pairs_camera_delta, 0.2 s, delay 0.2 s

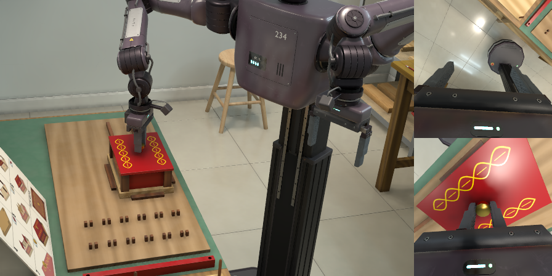R -206 23 1960, -5 87 48, -26 46 -85, 27. L 280 26 1390, -6 87 49, -74 -37 57, 110. Base. Camera 1103, 6 -87 -48

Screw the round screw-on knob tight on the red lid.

R: position x=+0 y=+0 z=+0 rotation rx=-0.5 ry=+5.2 rz=+3.4 grip=-6 | L: position x=+0 y=+0 z=+0 rotation rx=+0.1 ry=+0.0 rz=+0.0 | base forward=+0 left=+0 turn_left=+0.0
